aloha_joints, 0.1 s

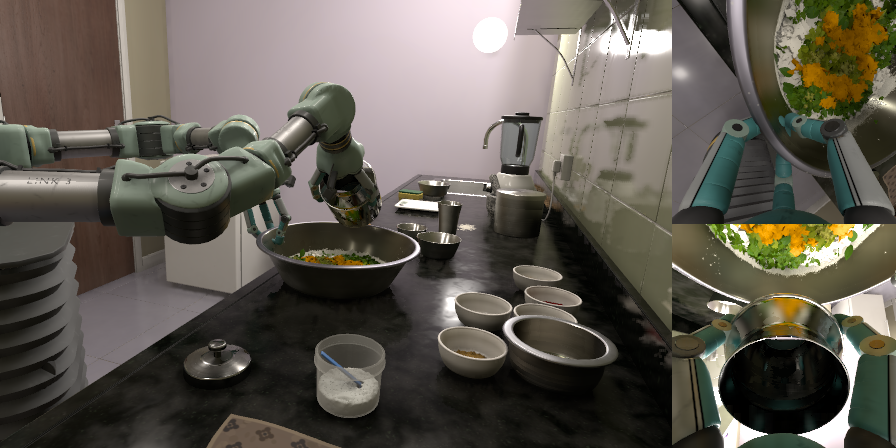R joints 84 16 -47 57 -130 85 77, 750 -53 200, 50 58 -65, -45 81 38, 110, tips 0 -63 147, 54 32 147, -55 33 147. L joints 93 21 -87 83 -120 88 -9, 617 32 69, 25 -26 -93, 66 -66 36, 0, tips 0 9 145, 6 -4 142, -5 -4 142. Torso joints 245. Camera 329 -873 341, 42 87 -24, 90 -43 4
[1.619, 0.371, -1.510, 1.440, -2.096, 1.539, -0.153, 0.00, 0.000, 0.009, 0.145, 0.006, -0.004, 0.142, -0.005, -0.004, 0.142, 1.469, 0.274, -0.824, 0.989, -2.274, 1.488, 1.350, 0.78, 0.000, -0.063, 0.147, 0.054, 0.032, 0.147, -0.055, 0.033, 0.147, 0.245]

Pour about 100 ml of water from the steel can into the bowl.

[1.630, 0.357, -1.522, 1.420, -2.089, 1.559, -0.169, 0.19, 0.000, -0.026, 0.116, -0.008, 0.018, 0.127, 0.006, 0.018, 0.129, 1.435, 0.276, -0.803, 1.017, -2.279, 1.444, 1.377, 0.67, 0.000, -0.027, 0.143, 0.007, 0.007, 0.136, -0.007, 0.006, 0.136, 0.245]
